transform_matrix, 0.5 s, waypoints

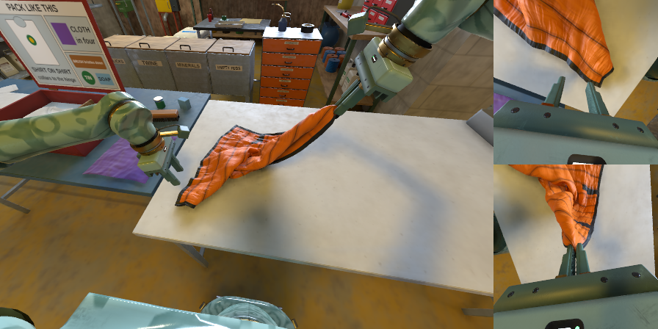R 562 -157 257, 17 29 -94, 98 -1 18, 4. L 448 259 67, 4 -17 -99, -98 -20 0, 40. Base. Head 8 50. Camera 187 11 466, 64 9 -77, 14 -99 0
right matrix: -0.045 0.984 0.173 0.562 0.956 -0.008 0.294 -0.157 0.291 0.178 -0.940 0.257; gripper: 0.004
left matrix: 0.201 -0.979 0.036 0.448 -0.964 -0.204 -0.168 0.259 0.172 -0.001 -0.985 0.067; gripper: 0.040
base: 0.000 0.000 0.000
head: 0.140 0.874

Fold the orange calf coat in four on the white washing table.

right matrix: -0.045 0.983 0.175 0.562 0.956 -0.009 0.294 -0.157 0.291 0.181 -0.939 0.257; gripper: 0.000
left matrix: 0.386 -0.918 0.096 0.477 -0.893 -0.397 -0.209 0.258 0.230 -0.005 -0.973 0.138
